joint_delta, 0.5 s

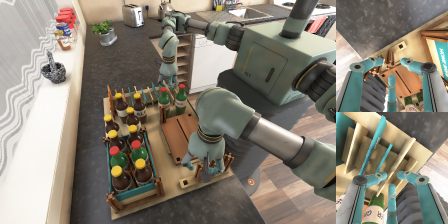R joints 97 61 -95 129 -122 107 38, 382 -279 76, 0 -1 -100, -100 9 0, 28, tips 0 -22 146, 19 11 147, -19 11 147. L joints 102 42 -91 104 -118 115 19, 486 205 147, 0 0 -100, 100 -9 0, 46, tips 0 31 147, 26 -16 147, -27 -16 146. Torso joints 375. Base. Camera 659 373 607, -26 -64 -72, -92 40 -2

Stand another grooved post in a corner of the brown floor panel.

R500500500500500500500499t500500500i500500501m500500501 L469502498511486475520501t500500500i500500500m500501500 B500500500
